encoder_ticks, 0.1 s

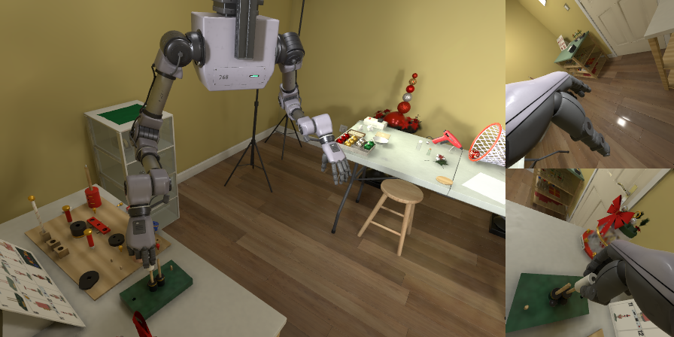R joints -6 23 98 16 -54 10, 454 -415 168, 0 -2 -100, 100 -8 1, 17, tips 15 30 124, 22 61 125, 5 62 125, -12 43 56, -28 40 51. L joints -38 23 132 0 -52 15, 306 344 240, 10 12 -99, -99 6 -9, 96, tips 15 12 123, 26 -105 124, 5 -106 125, -16 -106 122, -40 -102 103. Torso joints 773. Base. Camera 1152 -432 898, -77 37 -51, 39 92 7
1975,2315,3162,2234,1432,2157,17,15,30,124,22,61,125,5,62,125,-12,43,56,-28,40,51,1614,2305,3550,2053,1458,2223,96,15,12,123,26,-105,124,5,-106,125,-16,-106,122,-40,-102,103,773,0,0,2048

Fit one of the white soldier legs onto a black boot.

1987,2289,3091,2227,1488,2128,2,17,43,120,21,52,123,5,57,123,-12,42,56,-27,40,51,1614,2305,3550,2053,1458,2223,96,15,12,123,26,-105,124,5,-106,125,-16,-106,122,-40,-102,103,773,0,0,2048
